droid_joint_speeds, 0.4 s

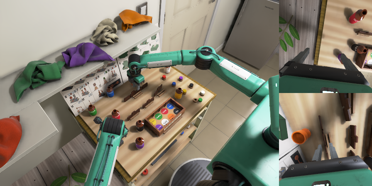R joints 92 4 -99 53 -83 85 -41, 735 3 84, 0 0 -100, -100 1 0, 26. L joints 109 70 -104 123 89 -83 52, 502 343 151, 17 0 -98, 0 -100 0, 110. Torso joints 554. Base. Camera 163 466 953, 47 -40 -79, -68 -74 -3

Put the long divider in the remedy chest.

[-0.09, -0.02, -0.03, -0.05, -0.04, -0.08, -0.02, 0.77, 0.00, 0.00, 0.00, 0.00, 0.00, 0.00, 0.00, 0.00, 0.000, 0.000, 0.000, 0.000]
